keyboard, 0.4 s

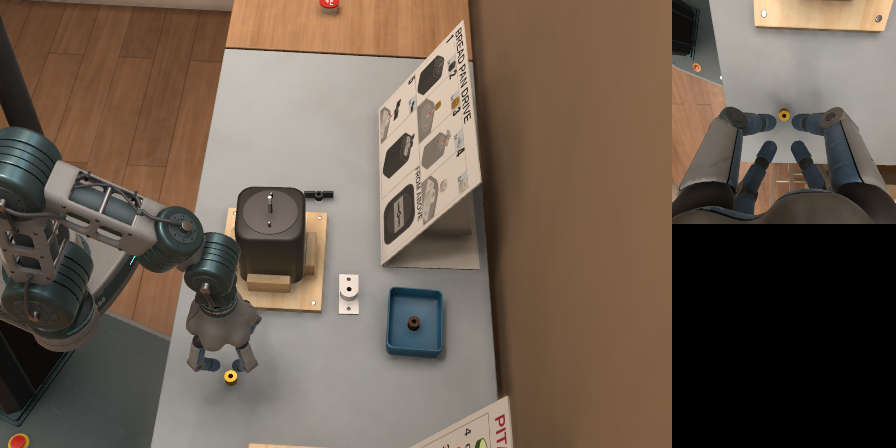R -147 1264 679, 0 100 0, 70 0 -72, 36, tips 0 -27 157, 27 0 158, 0 27 157, -27 0 158. Base. Camera 1360, 2 80 60, 100 -3 0

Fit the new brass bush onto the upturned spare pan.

> f7 s1
